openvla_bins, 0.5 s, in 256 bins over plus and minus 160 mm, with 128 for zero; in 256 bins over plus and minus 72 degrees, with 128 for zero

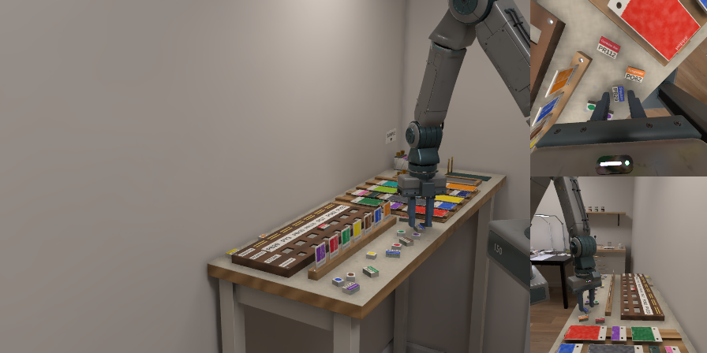R 393 114 1447, 2 97 24, 99 -5 10, 32. Base. Camera 491, -2 -97 -25

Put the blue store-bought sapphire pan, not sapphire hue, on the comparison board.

128 132 130 128 128 128 75 128 128 128
